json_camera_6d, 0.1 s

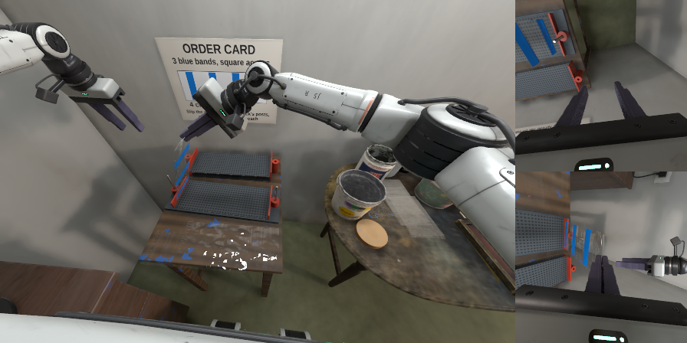R -196 -101 477, -81 31 50, -58 -61 -55, 2. L -434 -154 586, 4 44 90, -99 -9 9, 58. Base. Head 6 47. Camera 592, 0 -68 -73
{"right": {"position": [-0.196, -0.101, 0.477], "rotation": [-0.131, 0.731, -0.670, -0.577, -0.606, -0.548], "gripper": 0.002}, "left": {"position": [-0.434, -0.154, 0.586], "rotation": [-0.120, 0.894, -0.432, -0.992, -0.091, 0.087], "gripper": 0.058}, "base": [0.000, 0.000, 0.000], "head": [0.098, 0.821]}

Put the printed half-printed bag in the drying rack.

{"right": {"position": [-0.171, -0.073, 0.501], "rotation": [-0.131, 0.724, -0.677, -0.618, -0.594, -0.515], "gripper": 0.000}, "left": {"position": [-0.434, -0.154, 0.586], "rotation": [-0.120, 0.894, -0.432, -0.992, -0.091, 0.087], "gripper": 0.058}, "base": [0.000, 0.000, 0.000], "head": [0.101, 0.820]}
